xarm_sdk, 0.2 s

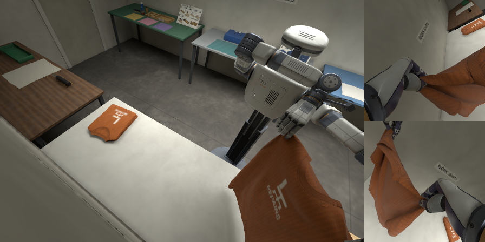R 409 221 673, 24 2 -97, 97 6 24, 0, tips 17 42 124, 22 53 126, 4 47 126, -12 47 122, -28 49 110. L 641 500 675, 18 -16 -97, -72 65 -24, 0, tips 12 -44 123, 21 -51 126, 2 -50 127, -12 -46 121, -27 -49 109. Base. Camera 996 223 1183, -44 -46 -77, -78 63 7
right.set_servo_cartesian([409.1, 220.7, 672.6, 166.1, -0.2, 93.7])
right.set_gripper_position(0)
right.move_thumb(16.7, 41.5, 124.1)
right.move_index(22.3, 52.7, 126.4)
right.move_middle(3.8, 47.3, 125.6)
right.move_ring(-12.4, 47.3, 122.0)
right.move_little(-28.0, 48.7, 109.6)
left.set_servo_cartesian([641.5, 500.3, 675.1, -166.1, -0.1, -132.2])
left.set_gripper_position(0)
left.move_thumb(11.8, -43.6, 123.4)
left.move_index(21.4, -50.6, 125.7)
left.move_middle(1.8, -50.5, 127.1)
left.move_ring(-12.1, -46.5, 121.5)
left.move_little(-27.2, -49.3, 109.3)
base.move(0.0, 0.0, 0.0)

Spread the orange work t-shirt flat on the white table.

right.set_servo_cartesian([407.4, 221.3, 673.4, 166.0, 0.0, 93.6])
right.move_thumb(20.8, 79.1, 101.9)
right.move_index(18.8, 27.8, 113.7)
right.move_middle(4.9, 36.6, 119.0)
right.move_ring(-12.4, 47.8, 122.0)
right.move_little(-27.5, 49.1, 109.5)
left.set_servo_cartesian([640.1, 501.0, 675.8, -166.0, 0.0, -132.1])
left.move_thumb(20.3, -79.4, 102.6)
left.move_index(18.4, -26.8, 113.6)
left.move_middle(5.0, -36.9, 118.9)
left.move_little(-27.3, -50.1, 109.3)
base.move(-19.3, 58.4, -4.6)
